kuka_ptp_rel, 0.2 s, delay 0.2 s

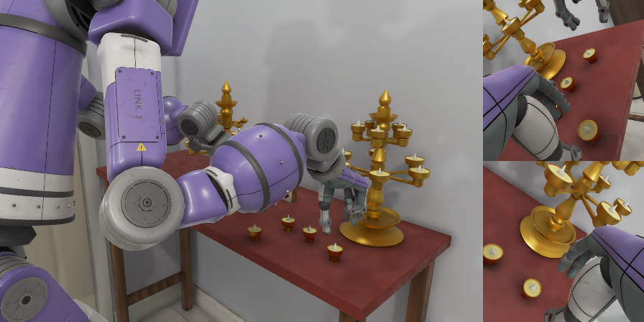R joints -8 18 41 124 34 -66 0, 295 -453 99, 5 -2 -100, 93 -37 6, 52, tips 15 13 124, 24 80 125, 6 80 125, -10 40 66. L joints 62 -2 -85 94 20 -63 32, 319 -241 81, 3 -4 -100, -48 88 -5, 46, tips 15 -16 125, 24 -77 126, 6 -77 125, -10 -40 66. Torso joints 465. Base. Camera -406 -649 431, 82 49 -29, 51 -86 1

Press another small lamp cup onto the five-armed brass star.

R: PTP_REL {A1 0.04, A2 0.02, A3 -0.03, A4 -0.05, A5 -0.02, A6 -0.01, A7 0.00}
R: GRIP(51.8)
L: PTP_REL {A1 -1.44, A2 -0.78, A3 -0.61, A4 -3.62, A5 -1.20, A6 2.91, A7 -0.36}
L: GRIP(46.3)
